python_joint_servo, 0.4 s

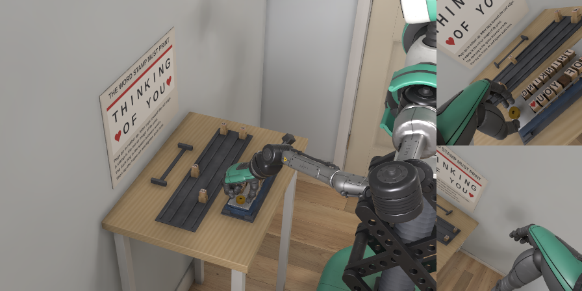R joints -2 138 41 109 118 -68 47, 441 -179 1278, 0 0 -100, 100 0 0, 96, tips 15 -12 123, 21 106 124, 4 106 125, -13 107 122, -28 104 102. L joints 96 94 -111 125 57 -41 36, 427 337 900, 1 0 -100, -99 16 -1, 30, tips 15 -24 125, 23 -69 125, 6 -69 126, -10 -40 66, -22 -39 59. Torso joints 279. Base. Camera 45 1426 1939, 30 -74 -60, -92 -38 0
right.servo_j([-0.035, 2.408, 0.708, 1.908, 2.058, -1.179, 0.821])
right.gripper.move(0.096)
right.move_thumb(0.015, -0.012, 0.123)
right.move_index(0.021, 0.106, 0.124)
right.move_middle(0.004, 0.106, 0.125)
right.move_ring(-0.013, 0.107, 0.122)
right.move_little(-0.028, 0.104, 0.102)
left.servo_j([1.683, 1.636, -1.933, 2.178, 0.994, -0.715, 0.623])
left.gripper.move(0.030)
left.move_thumb(0.015, -0.024, 0.125)
left.move_index(0.023, -0.069, 0.125)
left.move_middle(0.006, -0.069, 0.126)
left.move_ring(-0.010, -0.040, 0.066)
left.move_little(-0.022, -0.039, 0.059)
torso.move(0.279)
base.move(0.000, 0.000, 0.000)

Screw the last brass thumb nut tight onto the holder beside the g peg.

right.servo_j([-0.036, 2.408, 0.707, 1.908, 2.057, -1.177, 0.821])
left.servo_j([1.697, 1.415, -1.967, 2.255, 0.650, -1.310, 1.680])
left.move_little(-0.021, -0.040, 0.059)
